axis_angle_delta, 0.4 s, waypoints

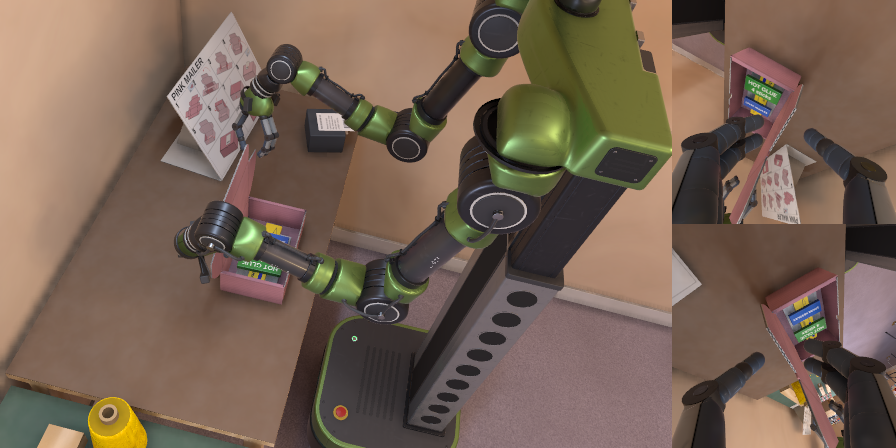R 556 -189 237, -9 46 -88, -92 30 25, 42, tips 0 -30 146, 12 30 147, -12 29 147. L 557 144 236, -10 -46 -88, 92 29 -25, 43, tips 0 31 145, 12 -30 146, -12 -30 146. Base. Camera 303 877 1372, 0 -62 -79, -97 -19 14

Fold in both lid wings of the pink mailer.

right position: 0.0 0.8 -3.6; rotation: -0.01 -0.85 -0.52 0.2; gripper: 2.7; thumb: 0.0 0.8 0.0; index: 0.0 -0.8 0.0; middle: 0.0 -0.8 0.0
left position: 0.0 -0.9 -3.7; rotation: 0.18 -0.79 0.58 0.2; gripper: 3.0; thumb: 0.0 -0.8 0.0; index: 0.0 0.6 0.0; middle: 0.0 0.6 0.0
base: 0.0 0.0 0.0
